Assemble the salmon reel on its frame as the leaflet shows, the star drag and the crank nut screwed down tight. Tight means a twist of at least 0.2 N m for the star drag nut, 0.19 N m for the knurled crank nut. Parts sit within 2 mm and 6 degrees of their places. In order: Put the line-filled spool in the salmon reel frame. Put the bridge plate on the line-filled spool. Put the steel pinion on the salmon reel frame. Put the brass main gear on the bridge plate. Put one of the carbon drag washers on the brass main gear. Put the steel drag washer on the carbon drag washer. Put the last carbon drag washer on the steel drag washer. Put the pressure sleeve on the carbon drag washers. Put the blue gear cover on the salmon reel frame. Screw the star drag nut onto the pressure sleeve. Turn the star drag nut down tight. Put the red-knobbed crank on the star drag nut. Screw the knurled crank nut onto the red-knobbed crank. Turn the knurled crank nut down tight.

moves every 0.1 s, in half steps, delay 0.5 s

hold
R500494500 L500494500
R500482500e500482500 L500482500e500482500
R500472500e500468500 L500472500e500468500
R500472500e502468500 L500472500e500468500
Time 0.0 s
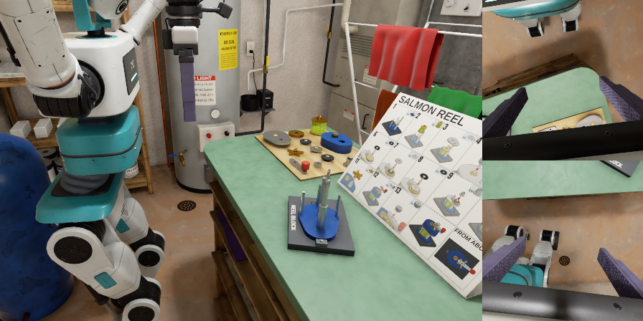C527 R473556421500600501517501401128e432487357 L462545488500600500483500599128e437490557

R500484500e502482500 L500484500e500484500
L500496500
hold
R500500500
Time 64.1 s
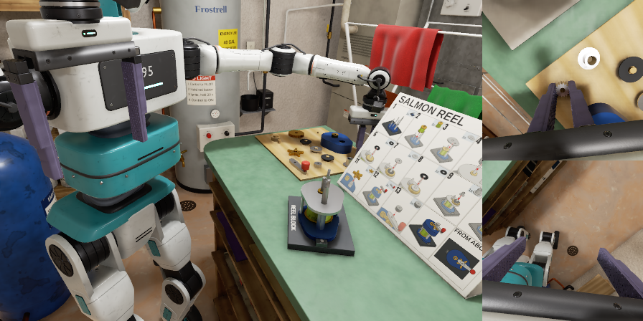C527 R454550349501600500448501414128e381481328 L604617485500600500401500513021e533542509

L465424459
L452436441
L444448433
L441454428
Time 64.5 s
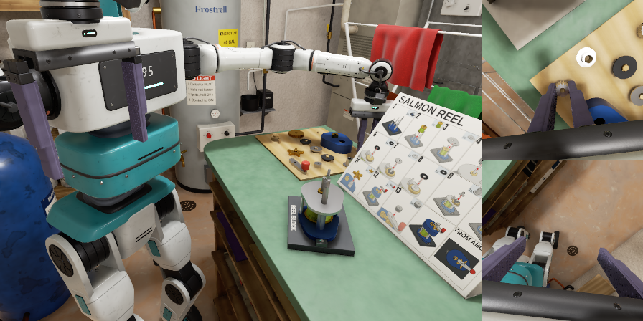C527 R454550349501600500448501414128e381481328 L603609484500600500401500513021e533539510

L439456425
L438456423
L438456423e508478477
L440458424e507474475
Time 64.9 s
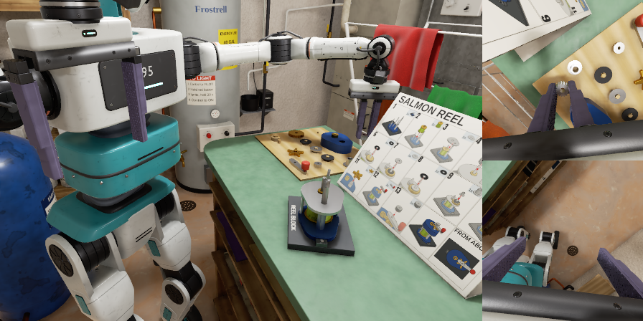C527 R454550349501600500448501414128e381481328 L596593476501600500401501513021e531534513

L441462422e512478464
L442466418
L445472414
L448476411
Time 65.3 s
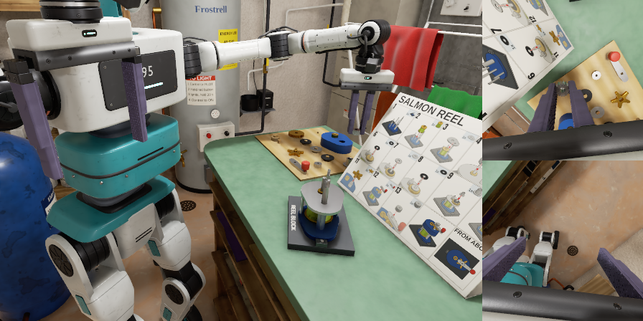C527 R454550349500600500448500414128e381481328 L583583460501600500401501513021e531531512

L451482408
L453488406
L455492405
L455494405
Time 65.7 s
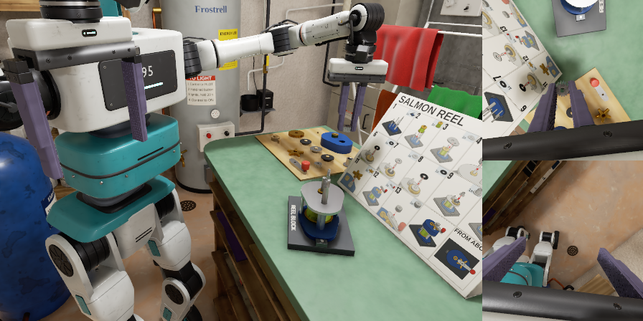C527 R454550349501600500448500414128e381481328 L570575442500600500401500513021e533526505

L460504412
L468524429
L480540453
L491550479
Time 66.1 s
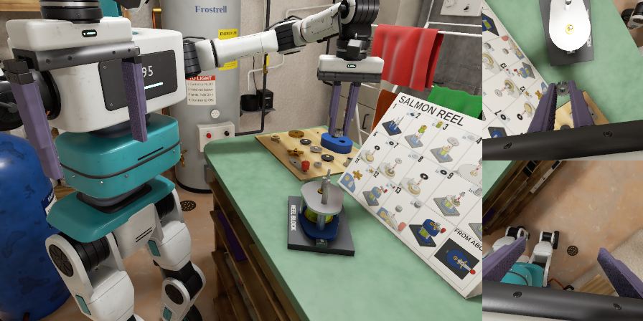C527 R454550349501600500448500414128e381481328 L560571425500600500401500513021e536523491

L497546495e503514503
L500536500
L500522500
hold
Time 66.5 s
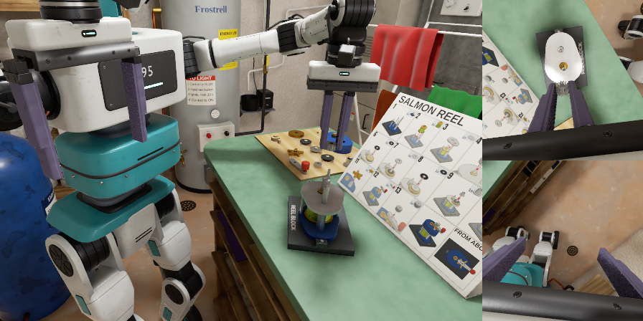C527 R454550349501600500448500414128e381481328 L551571405500600500401500513021e536522475

hold
hold
L500508500
L500518500
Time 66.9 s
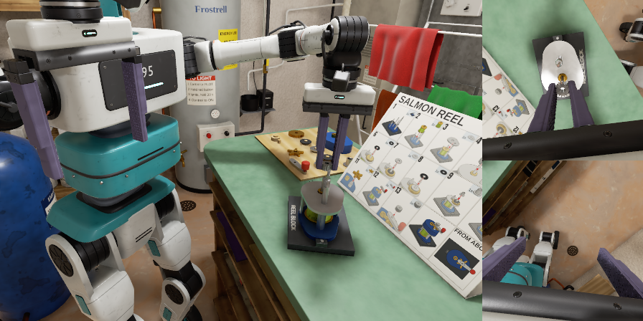C527 R454550349501600500448501414128e381481328 L549582401500600500401500513021e537526474

L499522502
L499522502
L500524500
L500528500
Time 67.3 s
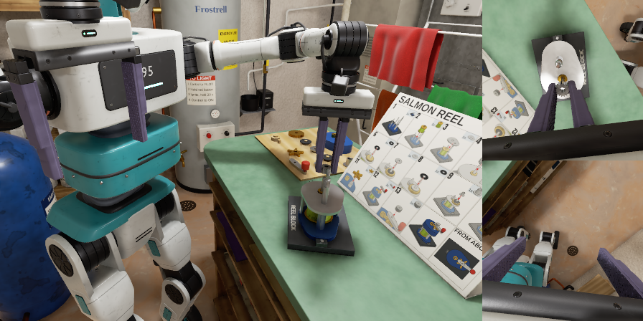C527 R454550349501600500448501414128e381481328 L549583401500600500401500513021e537526474

L500530500
L500528500
L500520500
L500512500
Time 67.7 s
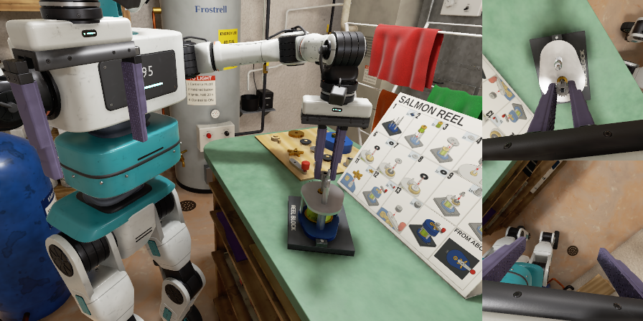C527 R454550349501600500448501414128e381481328 L549587401500600500401500513021e537528475

L500506500
hold
hold
L500502500500500500540
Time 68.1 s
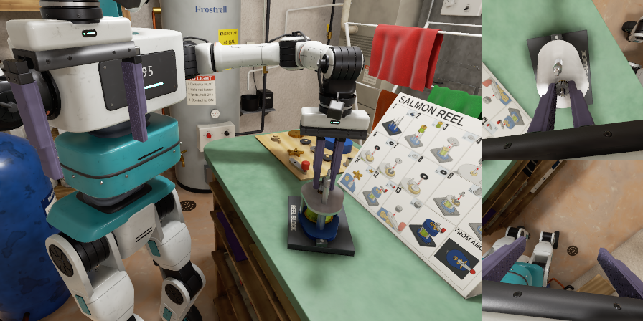C527 R454550349501600500448501414128e381481328 L549594401500600500401500513021e538531475

L500502500500500500540
L500502500500500500540
L500502500500500500540
L500500500500500500525
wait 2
